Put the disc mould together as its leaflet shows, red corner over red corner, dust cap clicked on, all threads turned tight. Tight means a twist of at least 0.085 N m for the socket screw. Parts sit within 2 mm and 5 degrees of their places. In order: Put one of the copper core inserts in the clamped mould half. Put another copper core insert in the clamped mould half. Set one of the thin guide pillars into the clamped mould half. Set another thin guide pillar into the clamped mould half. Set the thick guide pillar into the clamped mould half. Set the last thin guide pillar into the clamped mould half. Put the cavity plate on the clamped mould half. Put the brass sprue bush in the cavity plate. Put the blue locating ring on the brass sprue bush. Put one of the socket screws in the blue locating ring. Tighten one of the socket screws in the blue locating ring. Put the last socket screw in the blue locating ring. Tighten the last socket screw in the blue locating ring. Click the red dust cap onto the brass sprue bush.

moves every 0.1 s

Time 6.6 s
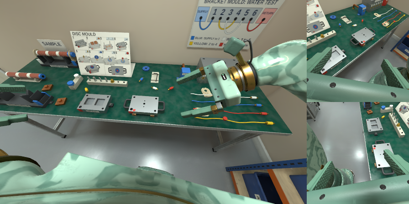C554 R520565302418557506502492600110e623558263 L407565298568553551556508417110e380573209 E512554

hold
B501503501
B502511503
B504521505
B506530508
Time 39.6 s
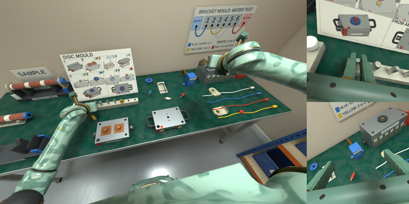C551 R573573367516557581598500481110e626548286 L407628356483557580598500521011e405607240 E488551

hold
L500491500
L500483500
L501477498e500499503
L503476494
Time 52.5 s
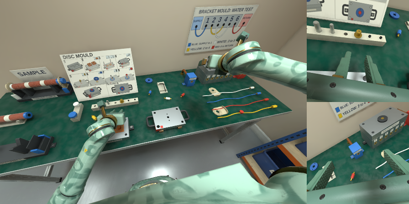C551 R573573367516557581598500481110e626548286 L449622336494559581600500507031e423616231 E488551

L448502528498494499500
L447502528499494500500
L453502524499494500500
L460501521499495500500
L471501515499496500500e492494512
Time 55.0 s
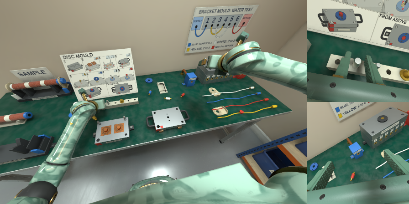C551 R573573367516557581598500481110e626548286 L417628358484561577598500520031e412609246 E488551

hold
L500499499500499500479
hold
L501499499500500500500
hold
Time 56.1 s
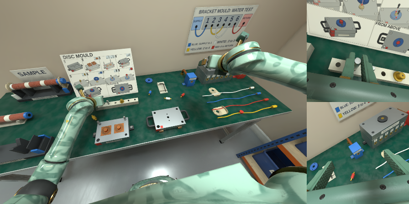C551 R573573367516557581598500481110e626548286 L417620358484561577598500521015e411608247 E488551

L503466487500497500500e507503502
L506466474500493500500e516509496
L510478458500488500500e524515483
L512493446499485500500e530518470
L513499440499484501500e535519463
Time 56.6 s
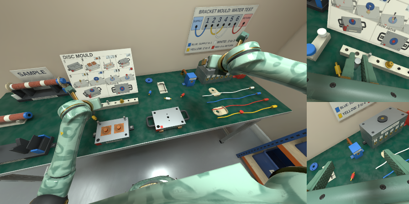C551 R573573367516557581598500481110e626548286 L421609338470562573592499538015e420613240 E488551

L513500439500484501500e537516461
L514500439500484500500
L513501442499484500500
L510505452499486500500
L508510463499488500500
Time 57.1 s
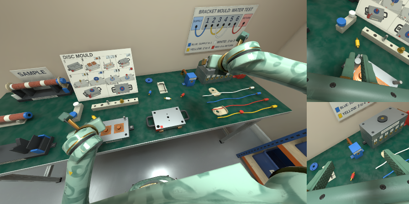C551 R573573367516557581598500481110e626548286 L427610308452562562579499562015e437619219 E488551

L505515476499492500500
L503519485500495500500
L503519488
L503515489
L502508493
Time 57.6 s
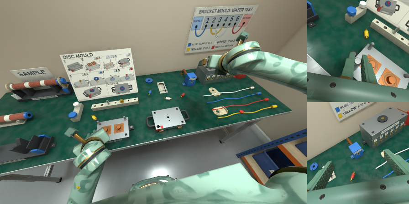C551 R573573367516557581598500481110e626548286 L429619301448562559575499567015e437617208 E488551

L500503497
hold
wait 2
L500500499
L499502499500500501500
L498504500
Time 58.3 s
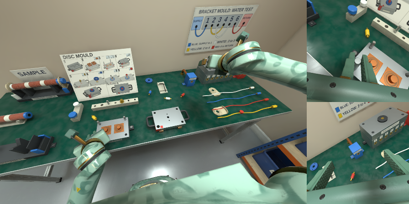C551 R573573367516557581598500481110e626548286 L429619300448562559575500567015e436617206 E488551

L499505500
L500505499
L500504499
L500504500
L500505500
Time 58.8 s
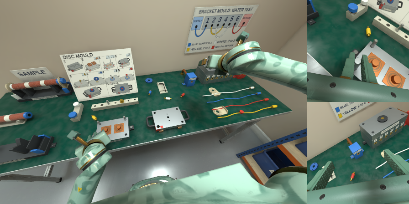C551 R573573367516557581598500481110e626548286 L429622300448562559575500567015e434617205 E488551

L500505499
L500504499
L500504500
L500505500
L500504499
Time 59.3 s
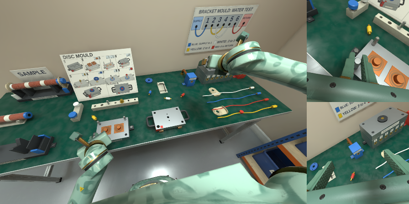C551 R573573367516557581598500481110e626548286 L429625300448562559575500567015e433617204 E488551

L500504499
L500505500
L500504500
L500503499
hold
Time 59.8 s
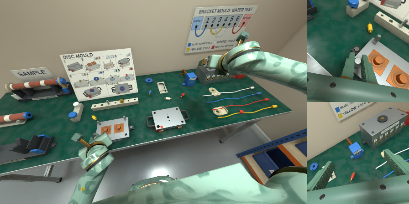C551 R573573367516557581598500481110e626548286 L429627300448562559575500567015e432616204 E488551

hold
hold
L500501500499500500516
hold
L500500500
hold
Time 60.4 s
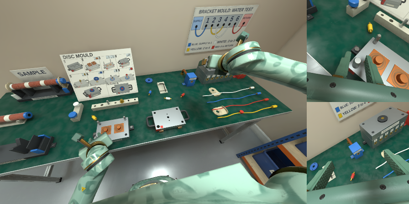C551 R573573367516557581598500481110e626548286 L429627300447562559575500567031e432616204 E488551

hold
hold
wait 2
L500490499
L500481502500500500496
L500477513500504500500
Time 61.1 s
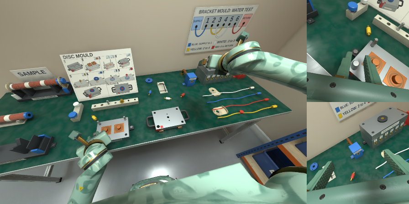C551 R573573367516557581598500481110e626548286 L429622301448562559575500566027e434617205 E488551

L499477526500509500500
L498486543500515500500
L498495556500520499500
L497499563500523499500
L498499562500524500500
